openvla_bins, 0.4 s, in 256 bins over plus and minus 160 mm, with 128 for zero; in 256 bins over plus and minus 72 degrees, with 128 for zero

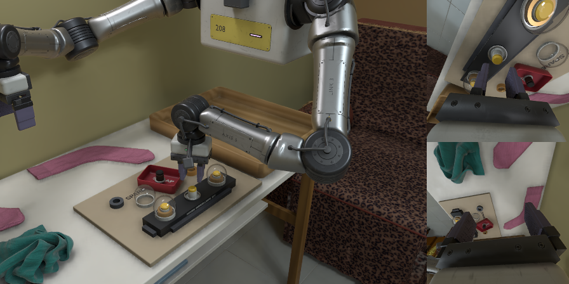R -455 -59 930, -1 88 48, -76 -32 57, 94. L -55 83 1050, -1 88 48, -98 -11 18, 34. Base. Camera 683, 1 -88 -48

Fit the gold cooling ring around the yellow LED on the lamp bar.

128 128 128 128 128 128 255 122 89 191 128 135 132 138 128 128 128
